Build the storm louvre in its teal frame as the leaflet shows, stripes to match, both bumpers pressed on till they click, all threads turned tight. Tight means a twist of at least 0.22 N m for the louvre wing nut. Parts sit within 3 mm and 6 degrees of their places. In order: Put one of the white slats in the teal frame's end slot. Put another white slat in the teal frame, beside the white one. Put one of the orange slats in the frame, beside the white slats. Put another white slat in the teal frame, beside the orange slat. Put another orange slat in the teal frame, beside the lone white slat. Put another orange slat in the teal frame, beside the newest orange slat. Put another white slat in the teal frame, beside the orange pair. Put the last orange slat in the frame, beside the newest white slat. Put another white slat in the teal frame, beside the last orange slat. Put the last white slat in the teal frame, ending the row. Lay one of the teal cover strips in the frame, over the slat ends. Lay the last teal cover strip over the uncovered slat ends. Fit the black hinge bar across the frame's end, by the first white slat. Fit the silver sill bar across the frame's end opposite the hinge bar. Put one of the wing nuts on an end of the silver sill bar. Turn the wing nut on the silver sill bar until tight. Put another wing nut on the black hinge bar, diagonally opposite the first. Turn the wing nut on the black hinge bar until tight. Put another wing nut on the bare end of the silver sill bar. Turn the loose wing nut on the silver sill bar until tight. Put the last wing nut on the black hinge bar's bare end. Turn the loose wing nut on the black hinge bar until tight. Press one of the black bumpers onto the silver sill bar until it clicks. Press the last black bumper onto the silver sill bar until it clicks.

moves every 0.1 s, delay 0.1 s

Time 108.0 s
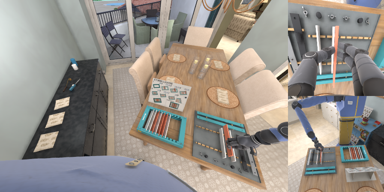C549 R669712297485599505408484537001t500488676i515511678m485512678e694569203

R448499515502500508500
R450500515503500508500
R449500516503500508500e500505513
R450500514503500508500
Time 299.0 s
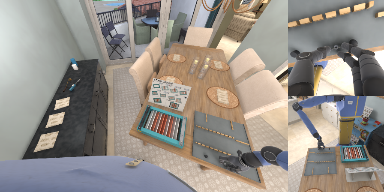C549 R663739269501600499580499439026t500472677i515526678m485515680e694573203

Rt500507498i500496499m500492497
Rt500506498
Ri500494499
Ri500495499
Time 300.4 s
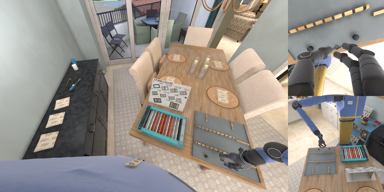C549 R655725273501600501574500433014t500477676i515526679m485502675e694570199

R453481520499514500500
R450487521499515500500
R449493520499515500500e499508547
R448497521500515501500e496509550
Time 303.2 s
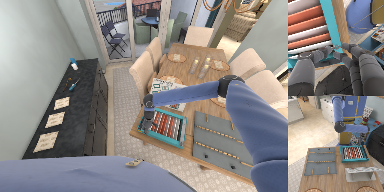C549 R508715336501600499434500425014t500476676i515525678m485501675e606589337

R461502516500511500500
R473508511501508501500
R487514505501504501500
R495510501
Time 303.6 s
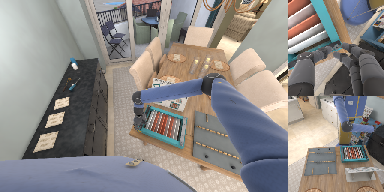C549 R492716343501600499422500437014t500476676i515525678m485501675e591591342

R499504499
hold
hold
hold
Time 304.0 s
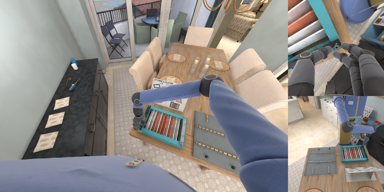C549 R490719343500600500422500438014t500476676i515525678m485501675e590593341

hold
hold
R499502499
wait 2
R499500500500501499500
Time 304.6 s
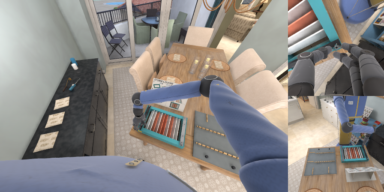C549 R491719343500600500422500438014t500476676i515525678m485501675e590594341

hold
R499501500500500500500
R499501499
hold
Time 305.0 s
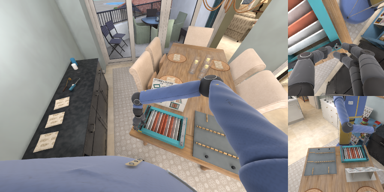C549 R491719343500600500421500438014t500476676i515525678m485501675e590594341

hold
hold
R499502498
R499503497500500499500
R499504498
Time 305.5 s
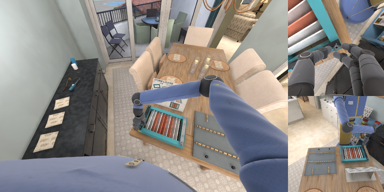C549 R491719343500600500421500438015t500476676i515525678m485501675e590594341

R499504500
R499504501
R498503500
R498503500
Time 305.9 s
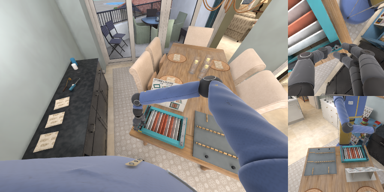C549 R491721343501600499421500438015t500476676i515525678m485501675e589595341

hold
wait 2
R499502500
R499503500i500485495
hold
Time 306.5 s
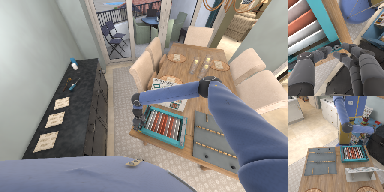C549 R490721343501600500421500438015t500476676i515525678m485501675e589595341

hold
R499501499
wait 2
R499502499
R499503499
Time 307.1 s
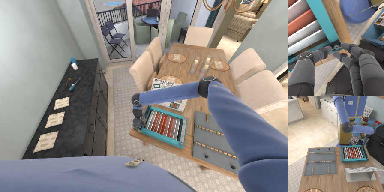C549 R490722343501600500421500438015t500476676i515525678m485501675e589595341

R499504499
R499504499
R499504499
Rt500507498i500489496
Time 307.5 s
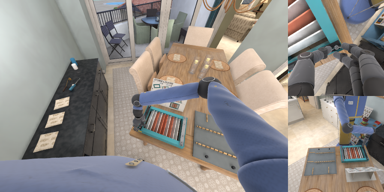C549 R491723343501600500421501438015t500476677i515525678m485501675e589596341

Rt500503499i500497499
Rt500499500i500501500m500501500
Rt500498499i500503500m500503500
Rt500497499i500504500m500504500
Rt500497499i500504500m500505500
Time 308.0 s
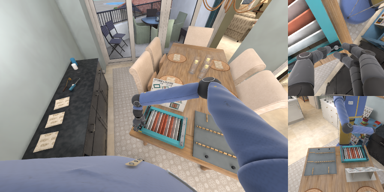C549 R490723343501600500422500438019t500473677i515527678m485503675e589597341

R499501500t500496500m500516502
Rt500498501i500499500m500520503
Rt500501500i500497500
Rt500502500m500509501
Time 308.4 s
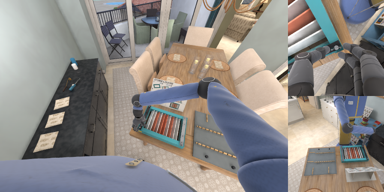C549 R490724343501600500421500438032t500470677i515529678m485520677e589597341

Rt500502500m500504501
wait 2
Rm500501500
hold
R498501500
R490501501
R481501502501500500500
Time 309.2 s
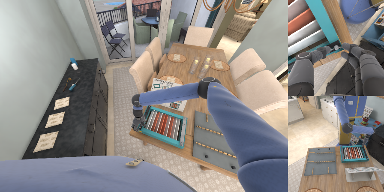C549 R490724343501600500421500438032t500472677i515527678m485526678e588597341

R480501498
R487501492
R503501493e506496500
R517501495e518494498
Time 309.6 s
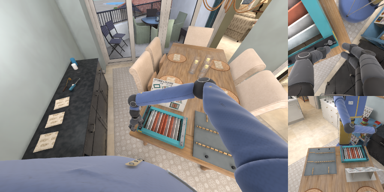C549 R484724342501600500421501438033t500472677i515527678m485526678e583598341

R520500489e521495497
R514501480
R502501476
R490502477
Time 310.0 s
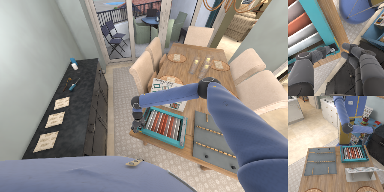C549 R490723338501600501422501438033t500471677i515527678m485526678e589597340

R480502485
R475501495t500503499
R477500508t500504499
R484501518
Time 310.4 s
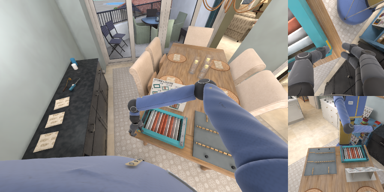C549 R484724332501600500421501438034t500470677i515527678m485526678e583600341

R496501523
R508501523
R518501515
R524501505t500497501e524491498
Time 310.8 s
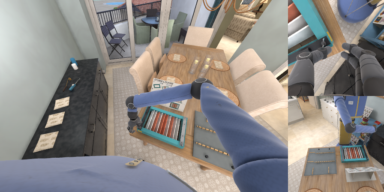C549 R482724340501600500421501438028t500476676i515527678m485526678e581599342

R522500492t500496501
R516500481t500495501
R505502475t500496501
R493502476
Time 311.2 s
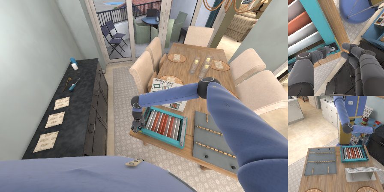C549 R490724338501600501422501438033t500471677i515527678m485526678e589597340

R482501482t500501500
R475501493t500503500
R475501506t500504499
R481501517t500505499
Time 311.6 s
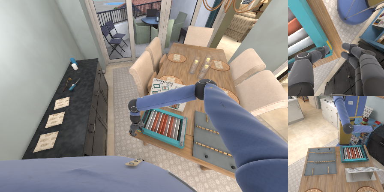C549 R485724332501600500421501438036t500468678i515527678m485526678e583600341

R493501522t500504499
R506501523
R517501517
R523500507t500497501e523491498
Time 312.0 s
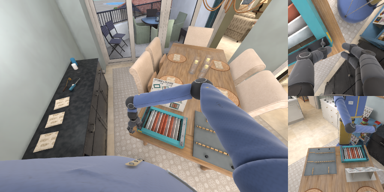C549 R482724340501600500421501438029t500476676i515527678m485526678e581599342

R523500494t500496501e523493497
R518501484t500495501e519496497
R507502477t500496501
R495501475
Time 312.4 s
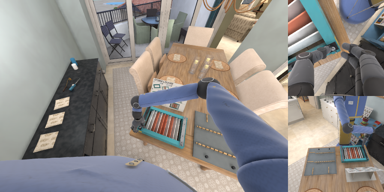C549 R490724339501600501422501438032t500472677i515527678m485526678e588597340

R483501480
R476501490t500502499
R475501504t500503499
R480501515t500504499
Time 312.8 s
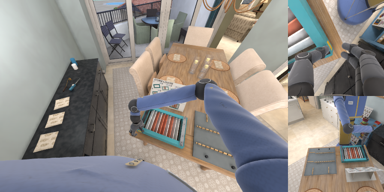C549 R485724332501600501421501438036t500468678i515527678m485526678e584599341

R490501521t500504499
R503501524
R514501519
R522500510
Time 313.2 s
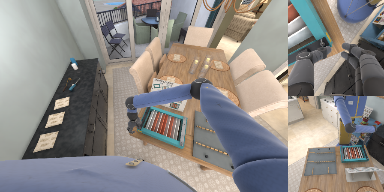C549 R482724339501600500421501438029t500475676i515527678m485526678e581599342

R523500497t500497501
R519501486t500496501e521495497
R509501478t500496501
R498501475t500498501
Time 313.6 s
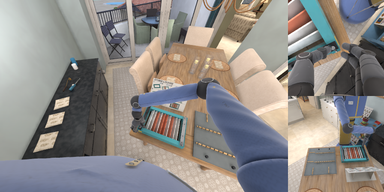C549 R490724339501600500421501438032t500473676i515527678m485526678e588597340

R486501479
R477502488
R475501501t500503499
R479501512t500504499
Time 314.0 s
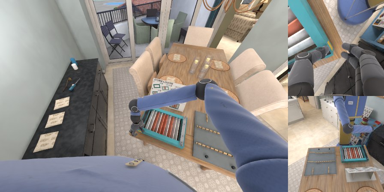C549 R485724332501600501421501438036t500468678i515527678m485526678e584600341

R487500521t500504499
R499501524
R512501520
R520501512
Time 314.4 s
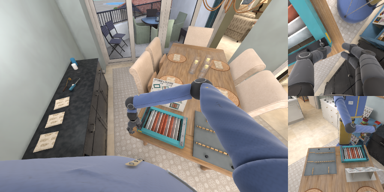C549 R481724339501600500421501438029t500475676i515527678m485526678e580599342

R518500504t500497501
R511500498t500496501
R505501497t500495501e507495500
R502501498t500495501
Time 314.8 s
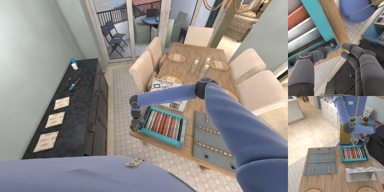C549 R487724342501600500422501438029t500475676i515527678m485526678e586598341

hold
hold
R501501500t500503500i500496500m500495500
R502501501t500505500i500495500
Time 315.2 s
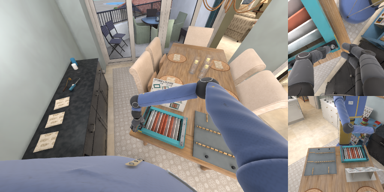C549 R488724341501600500422501438033t500471677i515527678m485526678e587597341

R502501501t500505500i500495500m500495500
R502501501t500505500i500495500m500495500
R502501501t500505500i500495500m500496500
R502501501500504500500t500503499i500498499m500497499
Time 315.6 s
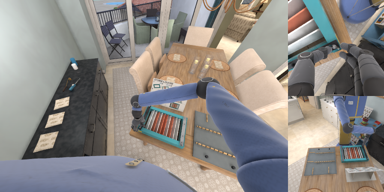C549 R489724342501600500422501438022t500477677i515521678m485521678e587597341

R502501501500521500500t500508497i500494498m500494498
R502501501500538500500m500494498
R503500501500547500500t500507498i500494499m500494499e511515492
R503500500501547500500t500506498m500497499e508510494
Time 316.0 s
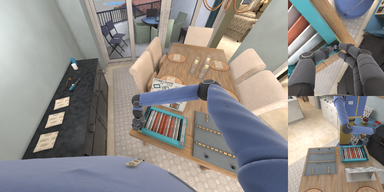C549 R490724343501600500407501463011t500482675i515516677m485515677e590601339

R501500499501546500500e501488504
R501500498500544500500t500503499i500498499m500501500e497477509
R500500498500543500500t500501500i500499500m500502501
R500500498500541500500t500500501i500501501m500503502e503495501
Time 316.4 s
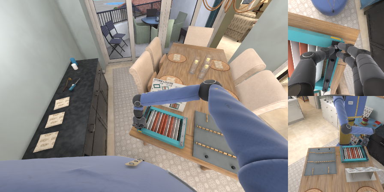C549 R492724343501600500404501529007t500484675i515515677m485512676e590599339

R501500497500540500500m500503501e501492502
R500500497500538500500t500499501
R499501497500537500500i500501500m500502500e507509495
R499501497501536500500
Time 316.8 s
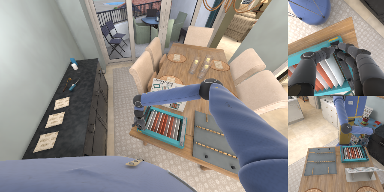C549 R493724343501600500437501577009t500484676i515515678m485515677e592599339

R499501497501535500500t500498500
R499501497500532500500
R498501498500520500500i500501500
Rm500501501
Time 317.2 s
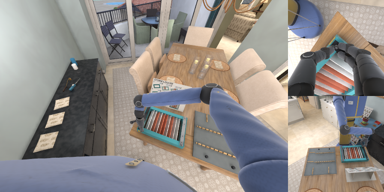C549 R493724342501600500480500598010t500484676i515516678m485516677e594605336

Rt500498501
hold
R498500499500500500500
R498500500500490500500e499492504
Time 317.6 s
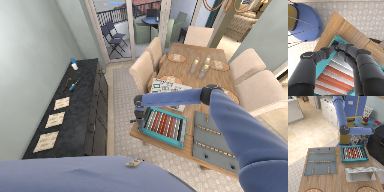C549 R493724342501600500486500599010t500484676i515516677m485517678e594605336

R497498501500481500500
R497491500500483500500e495474511
R499484499500491500500i500501500e496464513
R503480498500496500500t500498500i500503501m500502500e502468509
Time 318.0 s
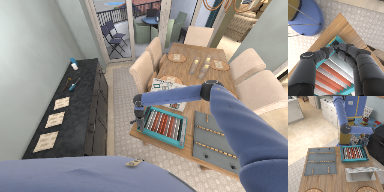C549 R493721342501600500465500594012t500482676i515516678m485517678e592600339

R510481496500497500500t500494500i500506501m500506500e511478503
R522489490500496500500t500492500i500508500m500508500e524488496
R535496485500495500500i500507500e535491491
R543500482499493500500e542492487
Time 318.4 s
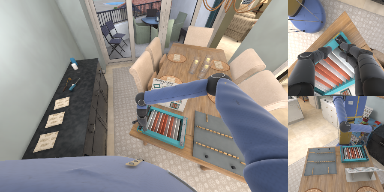C549 R500715339501600501460499592025t500475677i515523678m485523678e597590340

R546501480499492500500e544490485
R547501479499492500500t500499500
R546501479500492499500
R546501480500492499500
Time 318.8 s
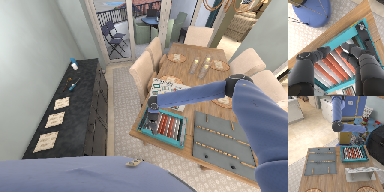C549 R519715331500600500450500586030t500473677i515526678m485525678e615587334

R547501480499492500500e546489475
R547501480499492500500e546488473
R546501480500492500500e545488471
R546502479500492499500e546489469
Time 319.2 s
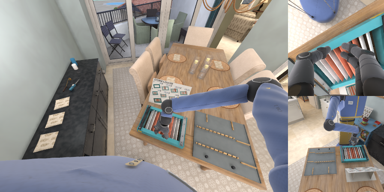C549 R539715322500600500439500580030t500473677i515526678m485525678e634584324

R546501480499492499500e545489466
R547501480499492500500e544487462
R547501480500492500500
R546501479500493500500
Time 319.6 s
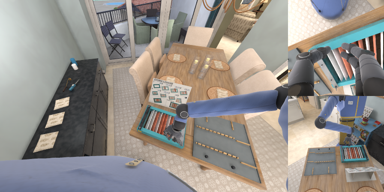C549 R560715314500600500430500572030t500473677i515526678m485525678e652580310

R546501479500493499500e541487455
R547501479500492499500e539486452
R546500480500492500500e538484448
R546501480499492500500
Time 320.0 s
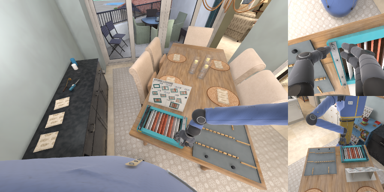C549 R580715305501600500422500563030t500473677i515526678m485525678e669575291

R546501480499492500500
R547502479500492499500e531488441
R546503480500492499500e527487443
R545508481500492500500e523489443
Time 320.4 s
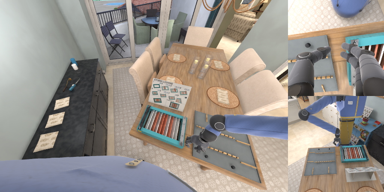C549 R600716297501600500415501553030t500473677i515526678m485525678e683570268

R544514481500493500500e520501438
R542520482500493499500e518517431
R540523482500494499500e513521434
R535523485501494500500e507517445
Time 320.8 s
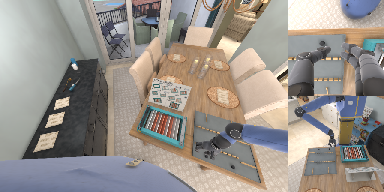C549 R619722289501600499410501544030t500473677i515526678m485525678e691572243

R530522487501495500500e504512457
R521517490500497499500e502507474
R515513493500498499500e502501483
R507507497
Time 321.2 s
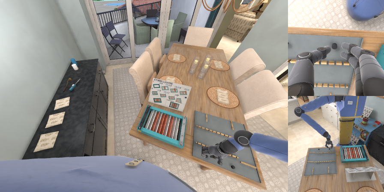C549 R631731285501600499407501538030t500473677i515526678m485525678e693578227

R501502499501499500500
R499500499
hold
hold
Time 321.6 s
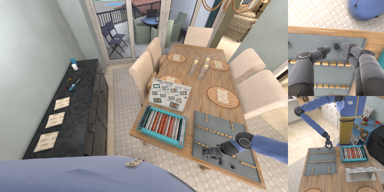C549 R632732284501600500407501537030t500473677i515526678m485525678e693578225

R499500500
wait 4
R498499500
hold
hold
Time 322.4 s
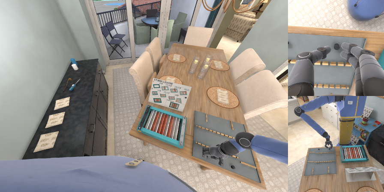C549 R632732284501600500407501537030t500473677i515526678m485525678e693578224

hold
R499508500
R499516501
R499517501
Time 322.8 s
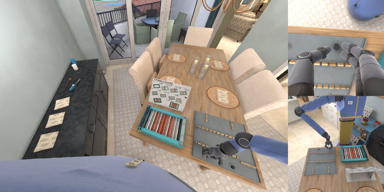C549 R632734284501600500407501537030t500473677i515526678m485525678e693579225

R498513501t500504500i500495500m500495500
R499508500t500505500m500494500
R499504500t500505500i500495500m500494500
R498502499t500505500i500495500m500494500
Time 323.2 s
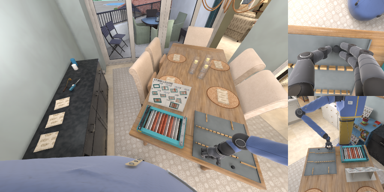C549 R632739284501600500407501537022t500477677i515522678m485521678e692582227

Rt500505500i500495500m500494500
Rt500505500i500495500m500494500
R500501499t500505500i500494500m500493499
Rt500499500i500499500m500493499
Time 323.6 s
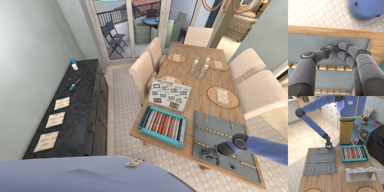C549 R632739285500600500407500537013t500482677i515517679m485517679e692582227

Rt500502499i500498499m500498499
Rt500505498i500495498m500498499
Rt500508497i500494498m500497498
R499499499m500496498
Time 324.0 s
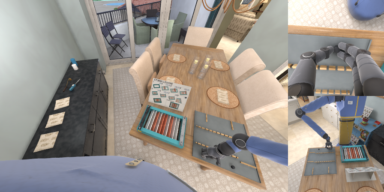C549 R632739285500600500407500537011t500482677i515516678m485515679e692582227

R499492499m500495498
R498483500t500506498
R496473504e503484496
R494466508
